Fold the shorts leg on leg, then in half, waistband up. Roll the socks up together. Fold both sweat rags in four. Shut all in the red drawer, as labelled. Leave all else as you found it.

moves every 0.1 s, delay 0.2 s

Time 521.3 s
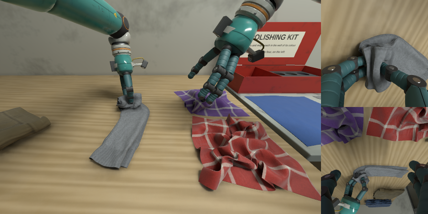C534 R526529319450587500500500400125t500428645i512570647m488570646e605496266 L474553337512594468533466412014t500515643i512483645m488484645e455483284 E500533

L500500501501500501500t500497500i500503500m500503500e494496502
L500500502503500502500t500491497i500508498m500508498e475484506
L500498499504501501500t500489496i500510497m500509497e460473508
L499498496505501501500t500492497i500508498m500507498
L500498497505500502500t500496499i500504499m500504499
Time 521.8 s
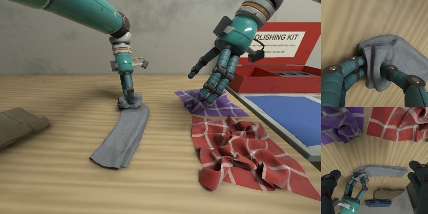C533 R525528322450587500501500400125t500428645i512570647m488570646e604495270 L473552341511595470534468412012t500514644i512484645m488485646e449479288 E500533

L502497498507500502500t500498500i500502500m500502500
L502498497510501503500t500500501i500501500m500501500e478481499
L502497496512502504500i500501500m500501500
L502498496513502505500t500500501i500501500m500501500
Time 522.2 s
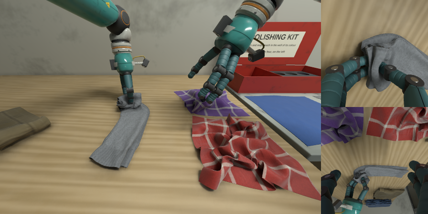C534 R526529319450587500500500400125t500428645i512570647m488570646e605496266 L475552337507598480534479408010t500513644i512485646m488486646e435468287 E500533

L502499495513502505500
L502499495512501504500i500501500m500501500
L502499495512501504500
L501499496513502504500
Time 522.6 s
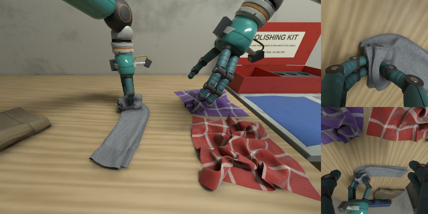C533 R525527325450587500500500400125t500428645i512570647m488570646e604494273 L474550342501600497532497405012t500514645i512485646m488486646e429459292 E500533

L502499497513502504500
L501500498513501504500t500500499
L501500499510501503500
hold
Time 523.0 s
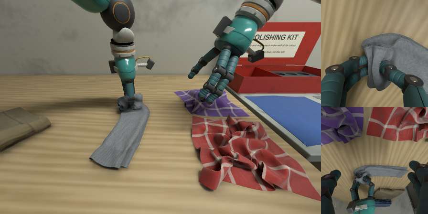C533 R525527325450587500500500400125t500428645i512570647m488570646e604494273 L474549340495599516530517406012t500514645i512485646m488486646e429451291 E500533

hold
Lt500499500
hold
hold
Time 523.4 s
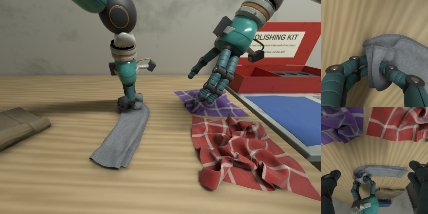C533 R525527325450587500500500400125t500428645i512570647m488570646e604494273 L474549340493597525528526408013t500515645i512485646m488486646e430448290 E500533

L500497497505502502500t500495499i500504499m500504499
L501495495510504503500t500488496i500510497m500509497
L502494495511505503500t500482491i500515494m500515494
L501495495511505503500t500482491i500515494m500515494
L501495495511506503500t500484492
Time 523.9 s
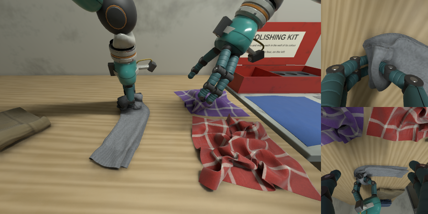C533 R525527325450587500500500400125t500428645i512570647m488570646e604494273 L474548339491594532525533409008t500512644i512486646m488487646e431444290 E500533

L501495495511506503500t500485493i500513495m500513495
L501495496512505502500
L501495496512506502500t500486494
L501497495512506502500i500512495m500512495
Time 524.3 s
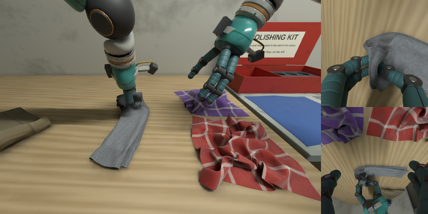C533 R525527325450587500500500400125t500428645i512570647m488570646e604494273 L475545337491586550515550415006t500511644i512487646m488488646e432440289 E500533

L500499495511506501500t500487494e501502501
L500500494511506501500t500488494e500505502
L501499494512506501500t500489495i500511496m500511496
L500499494512506501500
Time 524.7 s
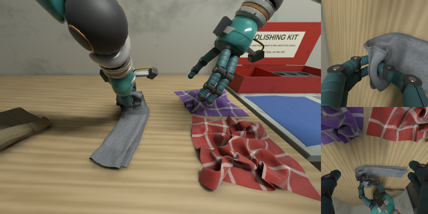C533 R525527325450587500500500400125t500428645i512570647m488570646e604494273 L475544336494578563507563423006t500510644i512487646m488488646e432440289 E500533

L500500495510506500500
L501500497506504500500t500490496i500511496m500511496
Li500510496m500510496
L500500500501500500500
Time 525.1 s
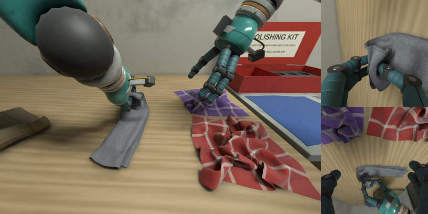C534 R526529319450587500500500400125t500428645i512570647m488570646e605496267 L477545327500566575500575434006t500510644i512487647m488487647e433446284 E500533

Lt500491496
L500500500i500509497m500509497
Lt500492497
Lm500508497
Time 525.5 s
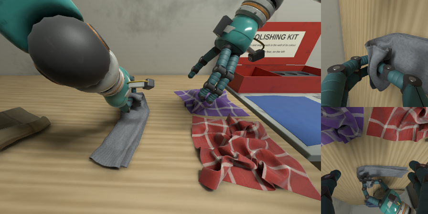C533 R525528321450587500500500400125t500428645i512570647m488570646e604495269 L475545329500564577500577436006t500510644i512487647m488487647e431446286 E500533

Li500508497
L500503499501502500500t500493497
L501505497502503500500t500493498i500507497m500507497
L501508496502504500500t500494498
L501508496502504500500
L501507496501504500500t500494498i500506498m500506498
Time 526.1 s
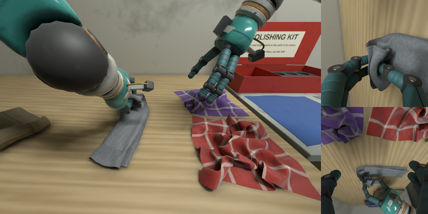C534 R526529319450587500500500400125t500428645i512570647m488570646e605496266 L477546327502563577498577437007t500511644i512487647m488487647e432448284 E500533

L502506495501504500500t500495498
L502506493500504500500i500505498m500505498e511497500
L503505492500504500500e526488500
L507504491499504500500t500496498e550478496
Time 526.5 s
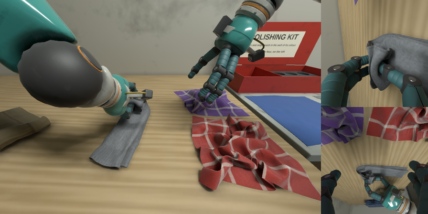C534 R526529319450587500500500400125t500428645i512570647m488570646e605496266 L478549325507562578495579439007t500511645i512487647m488488647e432451285 E500533

L505505492498503501500i500505498e566475491
L501499498t500496499e547481490
Lt500495498e517494496
Lt500493498i500506498m500506498
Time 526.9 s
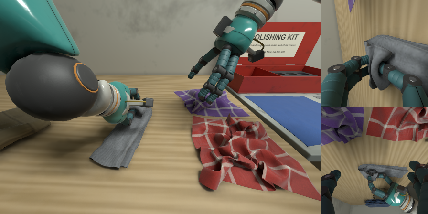C534 R526529319450587500500500400125t500428645i512570647m488570646e605496266 L480552321511563577491578438007t500512645i512487647m488488647e451443283 E500533

hold
Lt500494498
Lt500495498m500505498
L500500500t500496498i500505498
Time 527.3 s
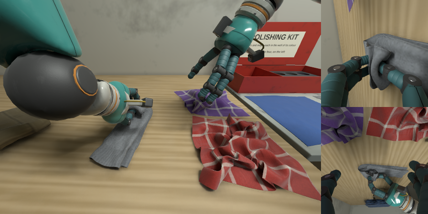C534 R526529319450587500500500400125t500428645i512570647m488570646e605496266 L479552321511563577491578438007t500512645i512487647m488488647e455442282 E500533

L499500500499500500500m500504499
L499501500494500501500t500500499i500501499m500501499e490494500
L499501499488500502500t500507501i500495500m500494500e482489499
L499501498486500502500t500511501i500491500m500490500e481487498
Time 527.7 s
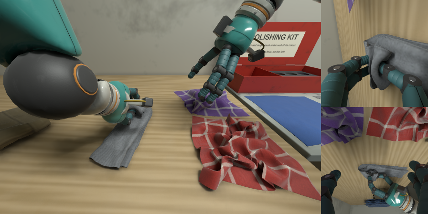C534 R526529319450587500500500400125t500428645i512570647m488570646e605496266 L479551321511563577490577437007t500512645i512487647m488488647e455442282 E500533

L499501497485500502500t500511500i500491500m500490500e485487496
L499502497485500502500t500507500e491488496
L500501497485500502500t500503500m500497500e497488495
L499503496484500502500e504489495
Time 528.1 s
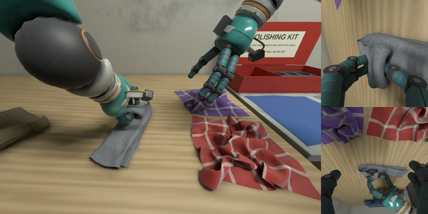C534 R526529319450587500500500400125t500428645i512570647m488570646e605496266 L479552320508577563488563424025t500522646i512480647m488480647e448437281 E500533

L499500498485500502500e512487493
L500500498487500502500e516490494
L499499499488500502500e512493496
L499500500489499502500e505497498
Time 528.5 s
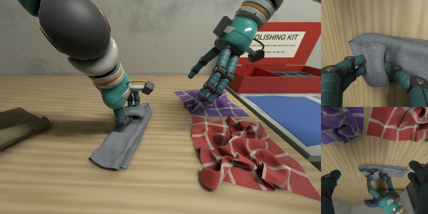C533 R525527325450587500500500400125t500428645i512570647m488570646e604494273 L477551324506590544487544411030t500524646i512477647m488477647e448430285 E500533

L500500500490499502500e499501500
L501499500491500502500
L500501498491500501500
L499501498493500500500
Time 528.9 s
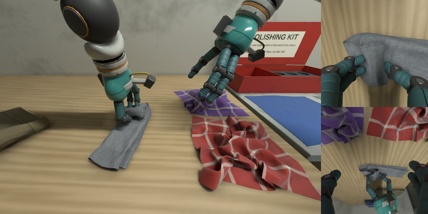C533 R525528321450587500500500400125t500428645i512570647m488570646e604495269 L477552320504596529487530405031t500524646i512477647m488477647e450429279 E500533

hold
Li500501500
hold
L500500500499500501500t500502500i500499500m500498500
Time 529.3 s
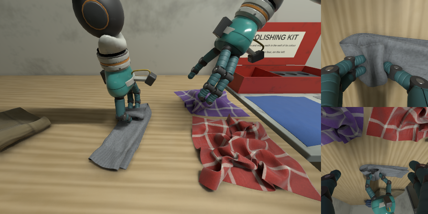C533 R525527325450587500500500400125t500428645i512570647m488570646e604494273 L477551324503598521487521403031t500524646i512476647m488477647e443431286 E500533

L500499501494500502500i500498500
L500497502489500502500
L499496502486500502500
L500496502485500502500
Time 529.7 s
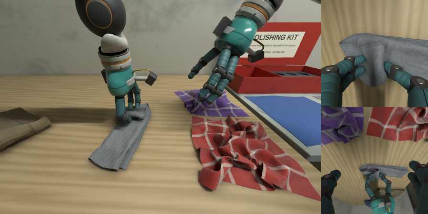C533 R525528322450587500501500400125t500428645i512570647m488570646e604495270 L478552321501598517487517402033t500526646i512476647m488476647e441434283 E500533

L501496503485500502500
L501496503486500502500
L500495503486500502500
L500495504486500502500
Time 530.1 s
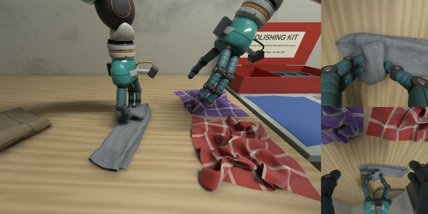C533 R525527325450587500500500400125t500428645i512570647m488570646e604494273 L477549325498600493486493401035t500526646i512475647m488475647e435444290 E500533

L501497506486500502500
L502499507486500502500
L501500508485500502500
L501501508486500502500
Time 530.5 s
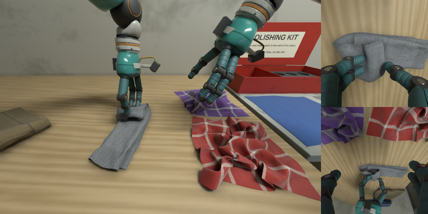C533 R525527325450587500500500400125t500428645i512570647m488570646e604494273 L478547326496597475486474404035t500526646i512475647m488475647e438452292 E500533

L501504505492500502500
L500506502497500501500
L499508501
L499509501
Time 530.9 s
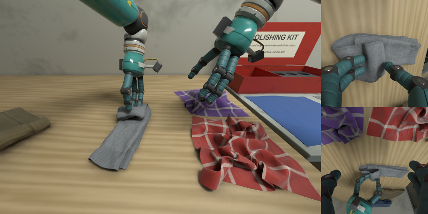C533 R525527325450587500500500400125t500428645i512570647m488570646e604494273 L478547328494590457487457411034t500526646i512475647m488475647e449467292 E500533

hold
L500503500
hold
hold
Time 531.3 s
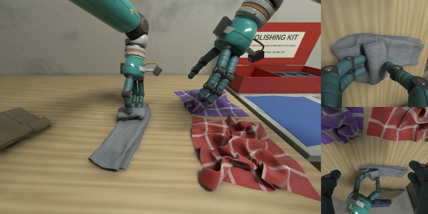C533 R525527325450587500500500400125t500428645i512570647m488570646e604494273 L478550329494590457487456411033t500526646i512476646m488476646e450470292 E500533

Lm500497501
hold
Li500498501m500496501
Lt500495500i500503501m500502501
L499501499502500500500t500488500i500510501m500510501
L499501498503500500500t500491498i500505499m500505499
L499500497503500499500t500484494i500512496m500513496
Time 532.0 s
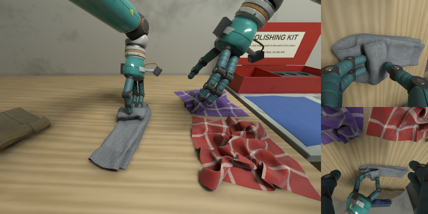C533 R525527325450587500500500400125t500428645i512570647m488570646e604494273 L478550329493590457487457411029t500524646i512478647m488478646e450470292 E500533

L499500498504500499500t500478490i500517493m500517493
L499500498504500499500t500482492i500515495
L500500498504500500500t500488495
L500500499504500500500e495487500
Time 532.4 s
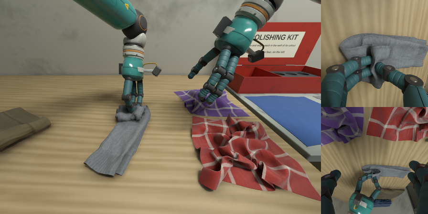C533 R525527325450587500500500400125t500428645i512570647m488570646e604494273 L478550328494593463487462408001t500508641i512490644m488490644e445464293 E500533

L500500498503499499500i500510496m500510497
L499500498503499499500t500489495
L500499498504500499500t500490496i500509497m500509497
Lt500491496i500508497m500508497
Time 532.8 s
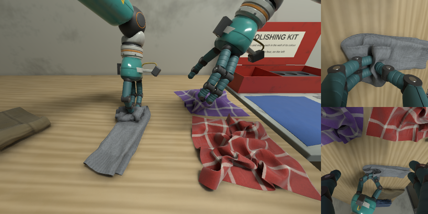C533 R525528321450587500500500400125t500428645i512570647m488570646e604496269 L478552323495594467487467407001t500508642i512490644m488490644e443461288 E500533

Lt500493497i500507498m500507498
Lt500494498i500506498m500506498
Lt500496499i500505499m500505499
Lt500497499i500504499m500504499
L500500500501500500500t500496499
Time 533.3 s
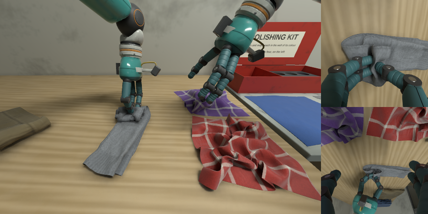C534 R526529319450587500500500400125t500428645i512570647m488570646e605496266 L479552321496595470487469406002t500509643i512490645m488491645e442459286 E500533

L499499500506500500500t500494498i500506498m500505498
L499496499511500499500i500505498
L499496498514500498500t500495498
L500497498514500498500t500496499i500504499m500504499
L500498498514500498500t500497499
